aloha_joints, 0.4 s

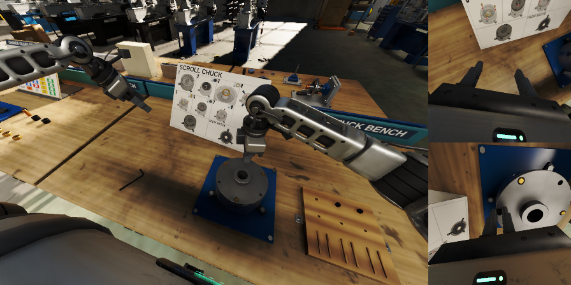R joints 69 10 -75 89 -110 100 149, 424 15 110, -1 0 -100, -96 -27 1, 12. L joints 101 84 -99 96 -75 65 -29, 468 415 209, 40 -30 -86, -61 -80 0, 70. Torso joints 479. Base. Head 19 47. Camera 116 26 492, 65 22 -73, 32 -95 0
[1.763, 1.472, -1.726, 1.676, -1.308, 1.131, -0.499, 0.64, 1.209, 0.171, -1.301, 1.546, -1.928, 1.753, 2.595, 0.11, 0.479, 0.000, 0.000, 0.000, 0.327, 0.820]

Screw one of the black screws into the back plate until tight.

[1.763, 1.473, -1.727, 1.677, -1.308, 1.131, -0.499, 0.64, 1.200, 0.169, -1.286, 1.548, -1.939, 1.764, 2.732, 0.00, 0.479, 0.000, 0.000, 0.000, 0.326, 0.818]
